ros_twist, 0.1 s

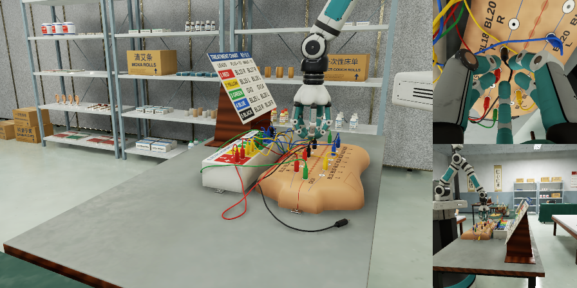R 368 306 136, 0 0 -100, -99 -17 0, 27, tips 0 -22 147, 20 -7 146, 13 18 146, -13 17 146, -20 -7 146. Base. Camera -521 894 395, 92 -30 -27, -31 -95 -1

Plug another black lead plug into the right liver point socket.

twist: {linear: {x: 0.001, y: 0.002, z: 0.114}, angular: {x: 0.00, y: 0.00, z: 0.00}}
gripper: {position: 0.030}
thumb: {thumb_x: 0.000, thumb_y: 0.000, thumb_z: 0.000}
index: {index_x: 0.000, index_y: 0.000, index_z: 0.000}
middle: {middle_x: -0.013, middle_y: -0.015, middle_z: -0.015}
ring: {ring_x: 0.000, ring_y: 0.000, ring_z: 0.000}
little: {little_x: 0.000, little_y: 0.000, little_z: 0.000}
cmd_vel: {linear: {x: 0.000, y: 0.000}, angular: {z: 0.00}}
